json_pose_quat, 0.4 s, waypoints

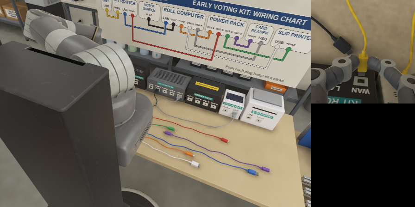R 608 420 54, 10 -2 -99, -6 100 -2, 10, tips 0 -18 175, 30 95 177, 0 16 178, -30 95 176. Base. Camera -259 -245 775, 71 25 -66, 38 -92 6
{"arm": {"position": [0.608, 0.420, 0.054], "rotation": [0.050, -0.030, 0.998, -0.011], "gripper": 0.010, "thumb": [0.000, -0.018, 0.175], "index": [0.030, 0.095, 0.177], "middle": [0.000, 0.016, 0.178], "ring": [-0.030, 0.095, 0.176]}, "base": [0.000, 0.000, 0.000]}

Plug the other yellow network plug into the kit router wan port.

{"arm": {"position": [0.610, 0.421, 0.055], "rotation": [0.051, -0.029, 0.998, -0.010], "gripper": 0.000, "thumb": [0.000, -0.006, 0.171], "index": [0.030, 0.095, 0.176], "middle": [0.000, -0.002, 0.170]}}
